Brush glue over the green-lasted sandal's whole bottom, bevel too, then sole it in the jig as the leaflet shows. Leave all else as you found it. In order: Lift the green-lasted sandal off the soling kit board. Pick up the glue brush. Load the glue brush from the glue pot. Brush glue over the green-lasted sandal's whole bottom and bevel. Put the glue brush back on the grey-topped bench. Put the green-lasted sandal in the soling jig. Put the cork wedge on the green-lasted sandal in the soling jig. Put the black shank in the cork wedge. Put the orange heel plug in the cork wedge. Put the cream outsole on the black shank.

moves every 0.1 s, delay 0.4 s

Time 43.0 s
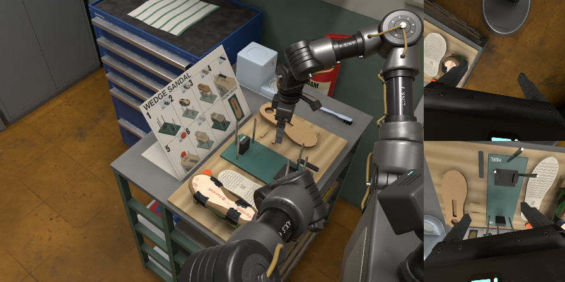C549 R559729467500600500466500406110e618641463 L535715354500600500466500406110e509624299

hold
R500498500 L500498500
R500494500e500494500 L500494500e500494500
R500488500e500488500 L500489499e500488500
R500483499e500483500 L500484499e499483500
R500479499e500480500 L500479499e500480500
R500474500e501476499 L500474500e501477499
R500473500e501476498 L500473500e502476498
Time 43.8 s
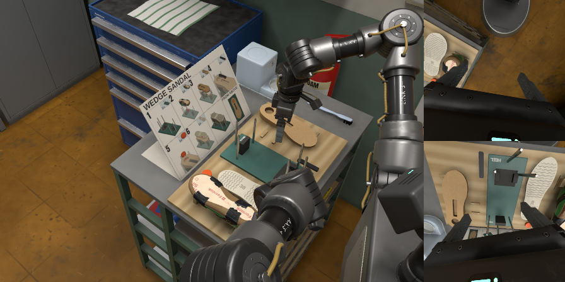C549 R559727467500600500466500406110e618639463 L535713354500600500466500406110e510622299

R500476500e500478499 L500476500e501477499
R500479499e500479500 L500479500e500479500
R500479500e500479500 L500479500e500479500
R500481500e500480500 L500481500e500480500
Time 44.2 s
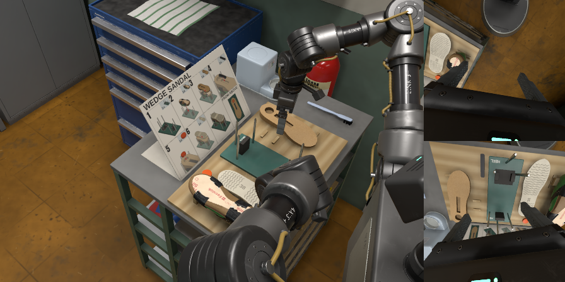C549 R559716467500600500466500406110e618629462 L535702354500600500466500406110e510612298

R500482500e500481501 L500481499e500481501
R501480499e500480500 L500480499e500480500
R500479500e500480500 L500480500e500480500
R500479500e500480500 L500480500e500480500
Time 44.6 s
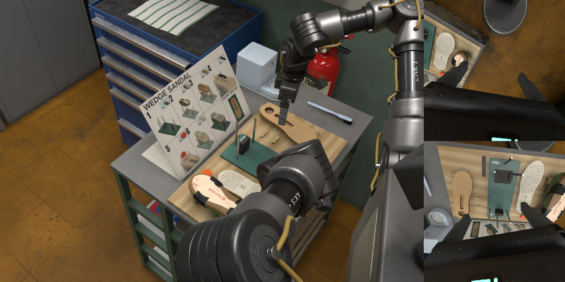C549 R559708467500600500466500406110e618620462 L535693354500600500466500406110e510604298

R500481500e500480500 L500480500e499480501
R500479499e500479500 L500479500e500479500
R500479499e500479500 L500479499e500479500
R500478500e500478500 L500478499e500478500
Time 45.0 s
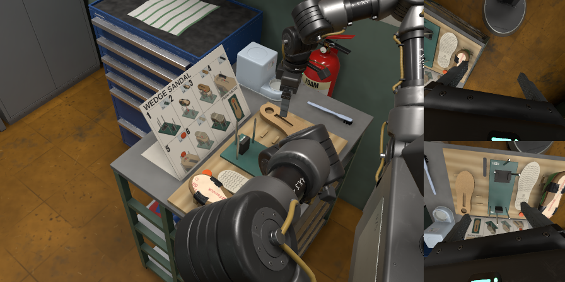C549 R559699467500600500466500406110e618612462 L535685354500600500466500406110e510595298

R500479500e500479500 L500479499e500479501
R500479500e500479500 L500480500e500479501
R500479500e500479500 L500480500e500479501
R500481500e500480501 L500481500e499480501
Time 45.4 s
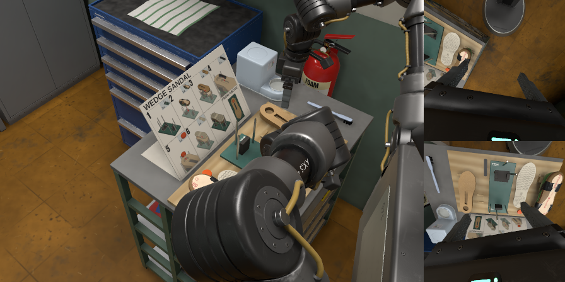C549 R559690467500600500466500406110e618603462 L535676354500600500466500406110e510586298

R500486499e499483502 L500486500e498483503
R500491499e499489502 L500491500e499489502
hold
hold
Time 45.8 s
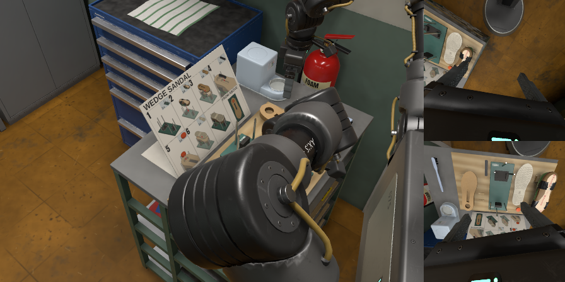C549 R559681467500600500466500406110e618594463 L535667354500600500466500406110e510577298

hold
R500499500
hold
B500500501
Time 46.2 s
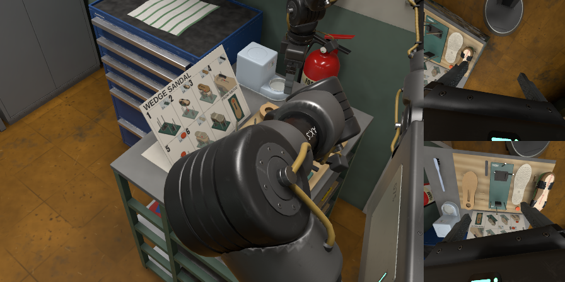C549 R559680467500600500466500406110e618591463 L535665354500600500466500406110e509574299

B500500506
B499500514
L500500499 B499500523
R499499498 B498500532
R498499498 L499500498 B498500540
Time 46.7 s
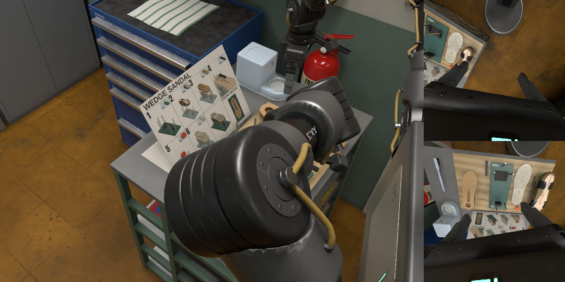C549 R558679467500600500466500406110e617591463 L535665354500600500467500406110e510574298

B497500547
B497500554
B497500561
R500499499 L500499499 B496500566
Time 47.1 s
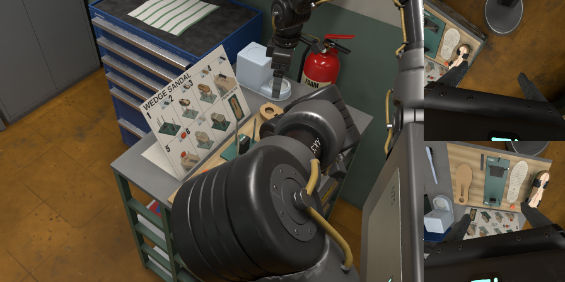C549 R545680462500600500475500403110e604591463 L532665347500600500475500403110e512574289

R499499499 B496500571
B496500574
B496500578
R500500499 L501500499 B495500579
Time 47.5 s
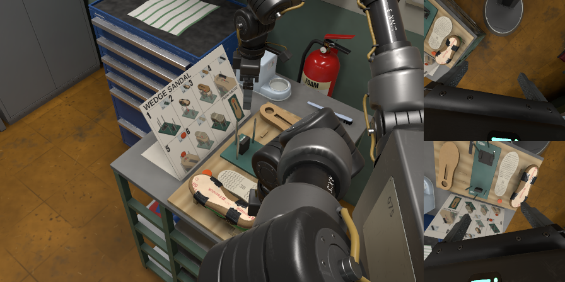C549 R520680448500600500493500400110e578591460 L529665333500600500493500400110e520574273

L501500499 B495500580
B496500581
B496500580
B495500578
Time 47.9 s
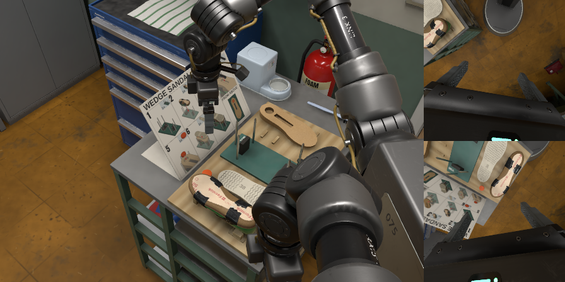C549 R493679424500600500517500401110e547591450 L529665314500600500517500401110e534574254

B496500576
B496500572
B496500568
B496500561
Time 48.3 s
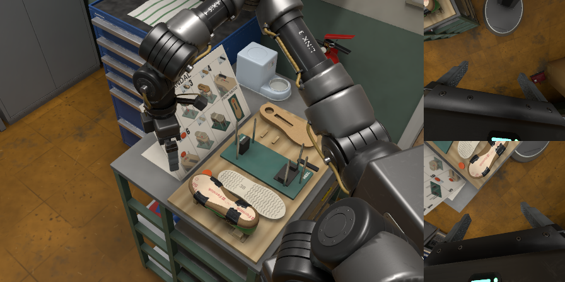C549 R474679397500600500537500407110e524591437 L532665298500600500538500407110e548574241

B497500556
L500500501 B497500548
R500500501 B498500541
B498500533
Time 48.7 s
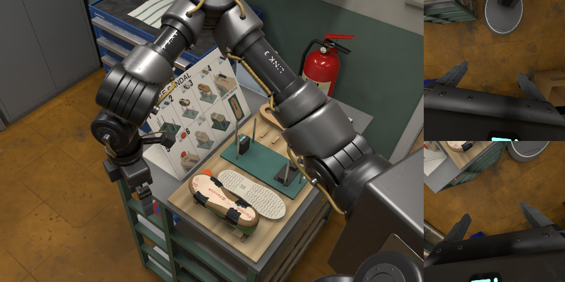C549 R460679364500600500558500419110e497591410 L540665281500600500559500419110e572574229

R501500502 B499500524
B499500516
L500499501
B495500500
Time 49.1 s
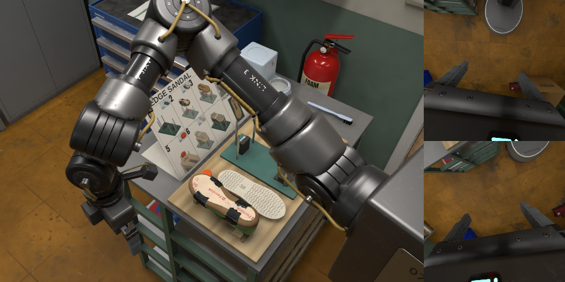C549 R456679345500600500568500427110e487591396 L546665273500600500569500427110e584574225

B487500494
R501499502 B476500490
L504499504 B466500486
R505497505 B457501482
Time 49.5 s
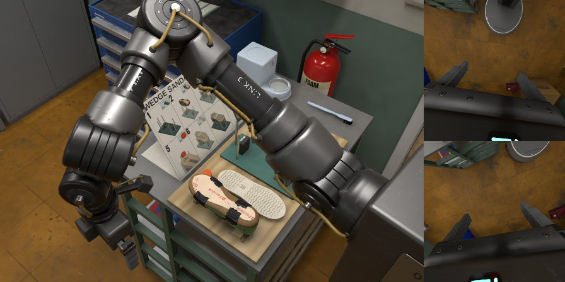C549 R456680341500600500570500429110e485591393 L548665271500600500571500429110e588574225

B449501478
L502499502 B442501477
B439501476
R501499500 B436502473
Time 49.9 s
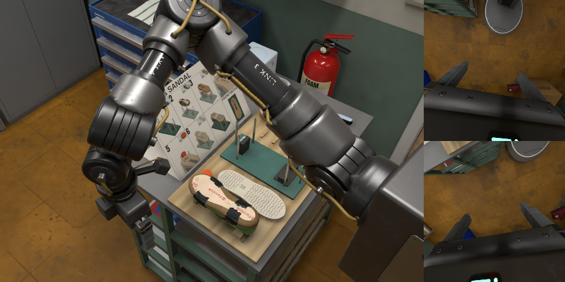C549 R467680358500600500567500426110e499591408 L556665284500600500567500426110e594574236

B434502472
R501500501 B434502473
B438501475
B442501476
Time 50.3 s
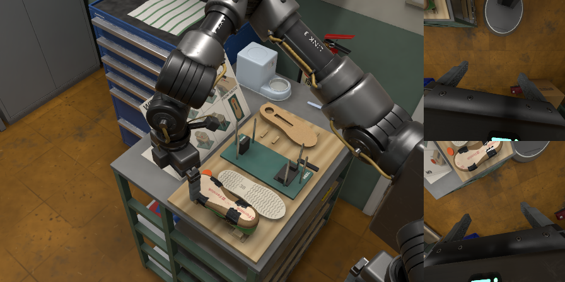C549 R491679387500600500561500421110e526591435 L573665307500600500561500421110e607574256

B448501477
B455501480
B464501485
R498500497 B474500490
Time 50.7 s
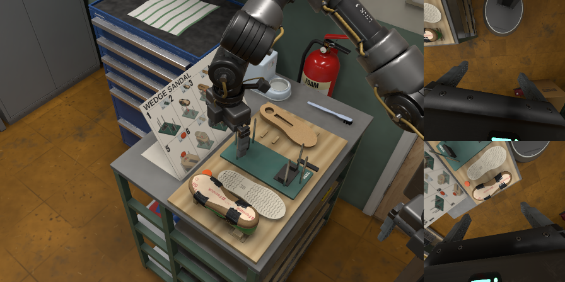C549 R518679417500600500555500416110e556591461 L594665330500600500555500416110e623574275

B485500495
B495500496
B501500492
B503500485
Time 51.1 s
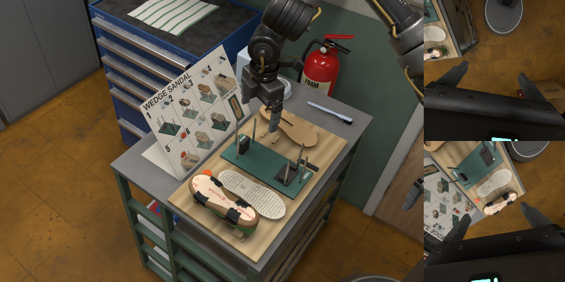C549 R535679432500600500551500414110e575591475 L607665342500600500551500414110e632574286

R499501501 B505500475
R502500504 B506500466
B507500458
B509500451
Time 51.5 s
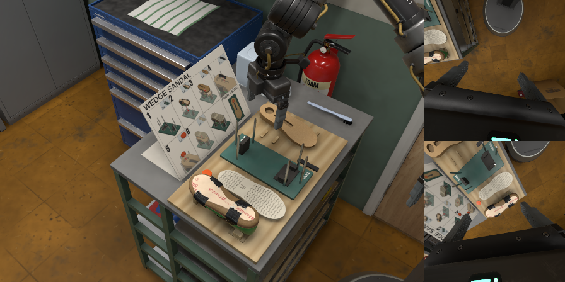C549 R536679434500600500549500413110e577591476 L606665342500600500550500413110e633574287

R500500500 B511500443
L498501499 B512500438
B513499432
R501500501 B513499428
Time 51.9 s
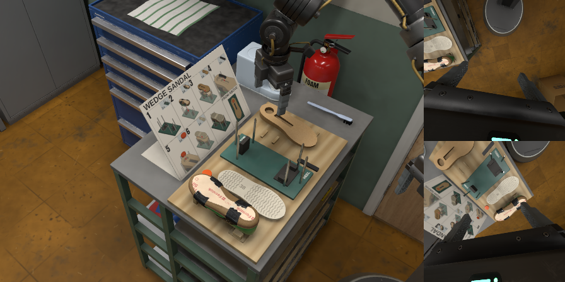C549 R543679452500600500537500407110e590591488 L601665351500600500538500407110e619574293

B514499425
L502499501 B515499421
B515499418
B515499419
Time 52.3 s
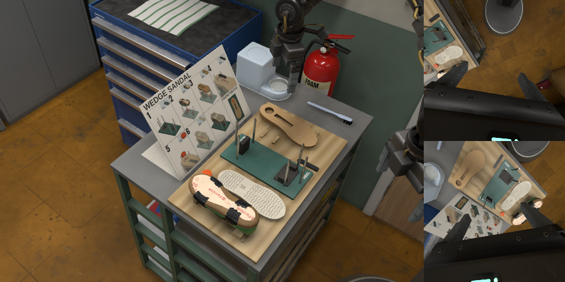C549 R555679472500600500521500402110e604591498 L594665363500600500521500402110e604574301

B515499420
B515499421
B514499422
B514499426
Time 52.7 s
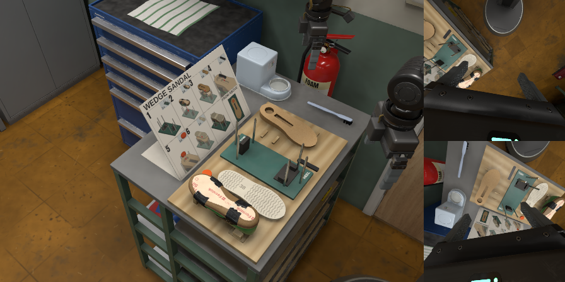C549 R580679500500600500494500400110e638591512 L589665385500600500494500400110e580574324

B513499431
B512499437
B510499443
B509499450
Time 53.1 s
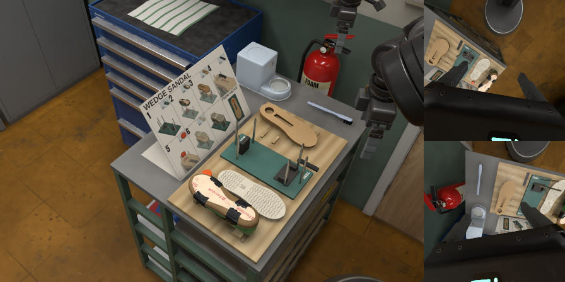C549 R608679517500600500470500404110e667591516 L589665403500600500471500404110e566574347

R500499499 B508499458
L500500499 B507500467
B505500476
R498500499 B503500485
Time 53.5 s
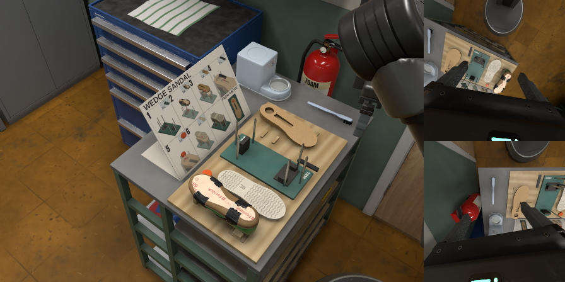C549 R631679526500600500454500411110e689591514 L592665417500600500454500411110e560574365

R498499499 L499500498
hold
hold
R500500499
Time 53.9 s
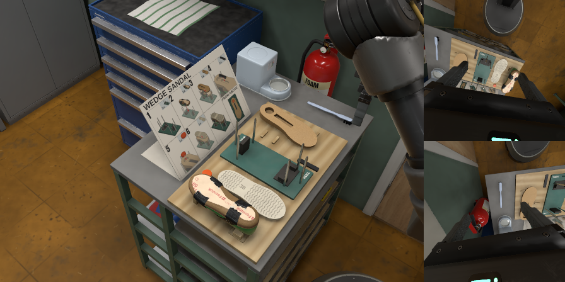C549 R641680528500600500447500415110e698591512 L594665423500600500447500415110e558574374

hold
hold
hold
hold
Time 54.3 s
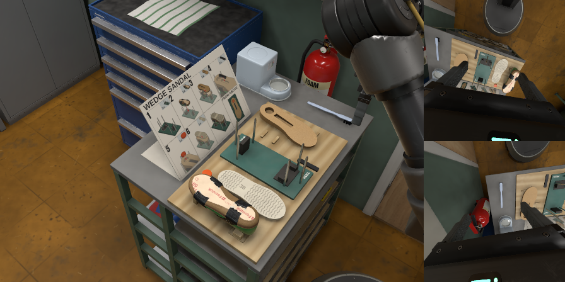C549 R641679528500600500447500415110e698591512 L594665423500600500447500415110e558574374

hold
B500500509
B500500525
R498500500 B500500542
L497500498 B500500555
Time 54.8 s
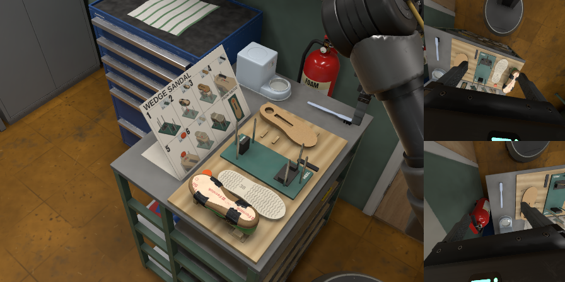C549 R641679528500600500447500415110e698591512 L594665423500600500447500415110e558574374

R496499498 B500500561
B500500559
B500500551
B500500536
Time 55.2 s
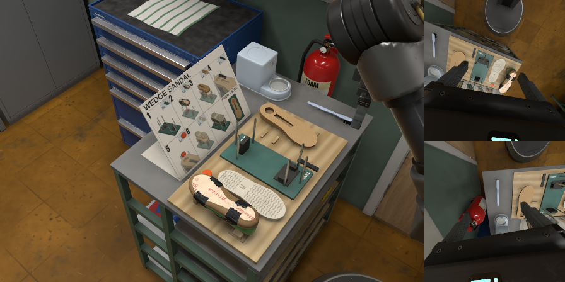C549 R627680527500600500455500411110e681591516 L590665418500600500455500411110e558574363

R503500501 B500500518
R503500502 L502500502
R503500502
L501500501
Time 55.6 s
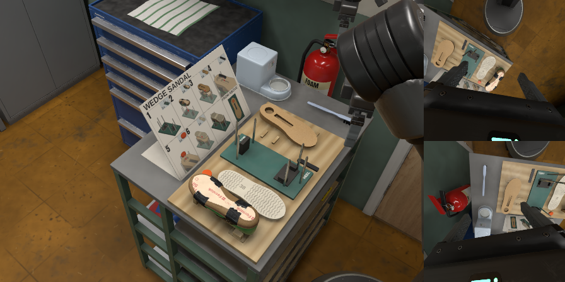C549 R600679519500600500471500404110e658591519 L582665405500600500471500404110e560574348

R500500499
hold
hold
hold
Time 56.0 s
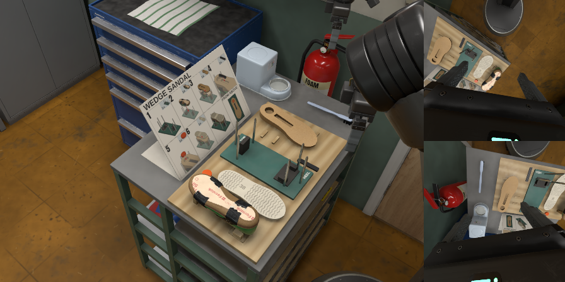C549 R598679519500600500472500404110e657591519 L582665404500600500473500404110e560574347

hold
R503507500499497504460 L500504501505499495490
R506515499498493508460 L499509500510498489500
R507523496497489511460 L498512499513497484500
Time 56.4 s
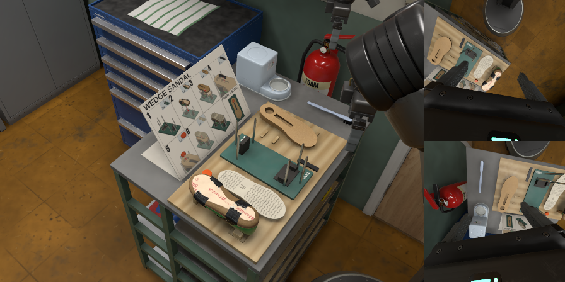C549 R598679519500600500472500404110e657591519 L582665404500600500473500404110e560574348

R507526496497486513460e540545514 L497513499515496482500
R508529495496485514465e542544509 L497514499516495481500
R508529494495484514500e536530501 L497513499516495481500
R507529493494482514500e531519497 L496513498516494481500
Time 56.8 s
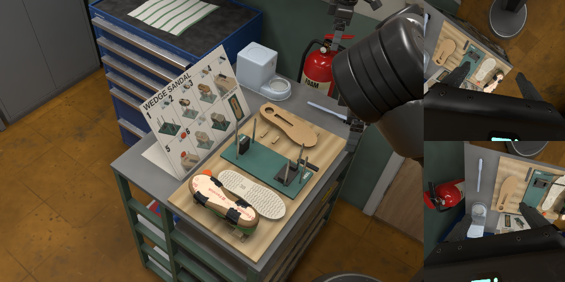C549 R600684519492600498479496402090e667601523 L582668405510599509475511404100e549582339

R507528494494482513500e524509495 L495513497516493481500
R506530492491477514500 L491515494518491478500
R505533491488471515500 L487517491520487473500
R502532490486468513500 L482518488520483470500
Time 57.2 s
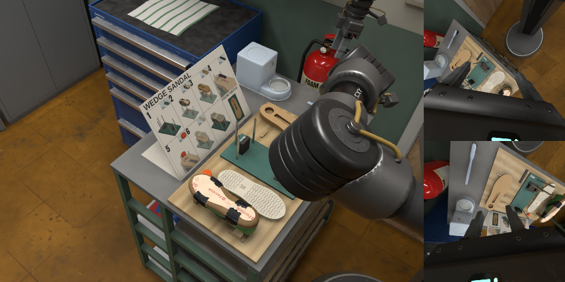C549 R603696517474596487504487401048e682615525 L581673405535588533488539409100e532603321

R500527490486467510500 L478518486519482471500
R499518492489474507500 L481514488514485478500e516558447
R498510495493484504500 L488509492507490486500
R499505498495489501500 L493505495504493491500
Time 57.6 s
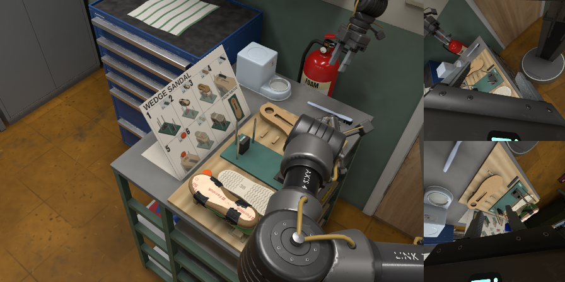C549 R605709513465585461543478412048e684622526 L576680402553559561520561423100e526636294

R500504499496490500500 L494505495503494492500
R498504498496491500500 L492505494503494493500
R497504497497491500500 L491505493503494492500
R497504496496490500500e478525501 L491505493503493492500
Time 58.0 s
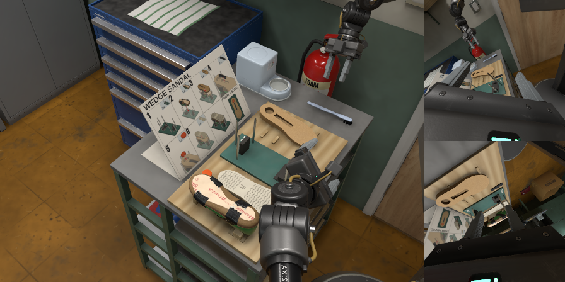C549 R604716510474575439571471435048e676637530 L569685397552532579551562441100e531654278

R498503496496490501500e477511503 L492504494503493493500
R497502497497491501500e477501504 L493504495502494494500
R498502498498492500500e479497502 L494505495502495494500
R498503498498492500500e478494503 L493505495502494494500
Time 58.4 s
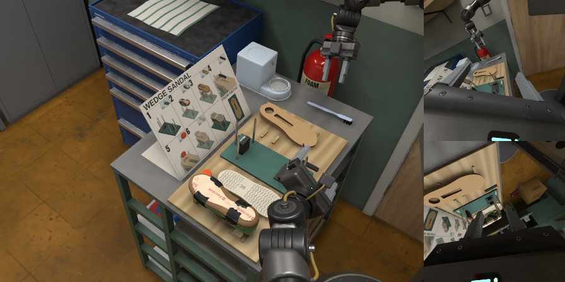C549 R604718510483571432579468447048e668650531 L566687395548523585563558449100e535660271

R498503498498492500500e478492502 L493505494502494494500
R498502499499492500500e478492502 L493505494501494495500
R499502499499492500500e479492500 L493505494501494495500
R499503499498492500500 L494505494502494494500
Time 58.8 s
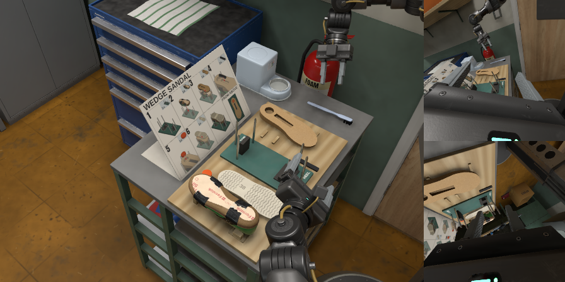C549 R603719508491567427585467459048e659650532 L563689392542516590573553457100e539665267

R498503499498492500500 L494505495502494494500
R498503499498492500500 L493505495501494495500
R497505498499487502500 L489511491502490492500
R494513497499476505500 L481523483505480486500
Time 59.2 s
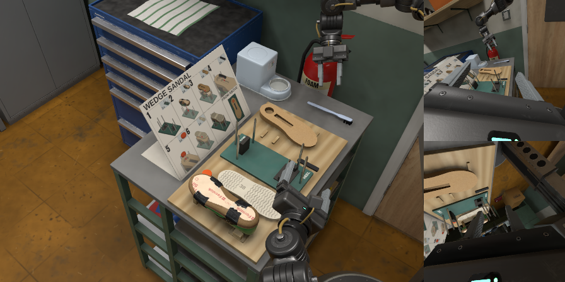C549 R602720508500566424590466471048e650647533 L560691390534511593580548465100e543668262

R492519497501466508500e428485483 L475536477506470482500
R491523498505463511500e441486482 L473544474506466482500
R493525500508464514500 L476548473506464485500
R495529502510465516500 L482551474504463487500e540548502
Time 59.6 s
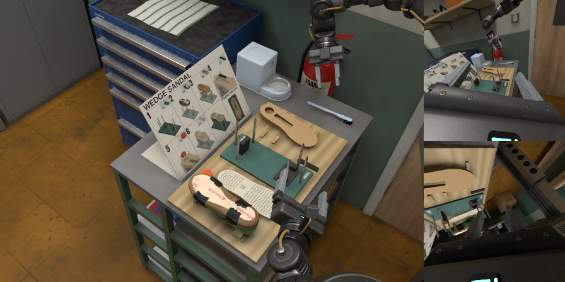C549 R601722508511564424594468487048e634644530 L556695387522504597589539478100e550674257

R496531504512467518500 L487552477503464489500
R494532504513469521500e511501503 L488555477502464491500
R492531503514471522500e522511508 L489556477502464492500
R491529503514473522500e526516509 L492553477501466493500
